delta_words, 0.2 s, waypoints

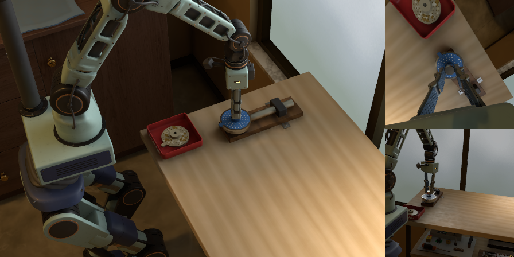R 81 1375 1365, 1 100 0, -2 0 100, 28. Camera 2273, -3 73 68, 100 4 0

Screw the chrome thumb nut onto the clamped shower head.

R down 1 cw 28 close 4
